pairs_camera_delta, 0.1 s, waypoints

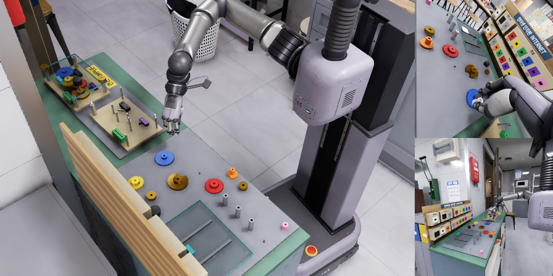R -95 -26 1324, 0 67 74, -29 71 -64, 4, tips 13 29 104, 20 45 106, 5 48 105, -8 34 50. Base. Camera 1054, 0 -68 -74

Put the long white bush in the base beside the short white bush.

position x=-32 y=-26 z=-3 rotation rx=-0.3 ry=+0.4 rz=+0.2 grip=-4 thumb thumb_x=+1 thumb_y=+9 thumb_z=-3 index index_x=-1 index_y=-4 index_z=-2 middle middle_x=+0 middle_y=-4 middle_z=-2 ring ring_x=+0 ring_y=+1 ring_z=-1 | base forward=+0 left=+0 turn_left=+0.0
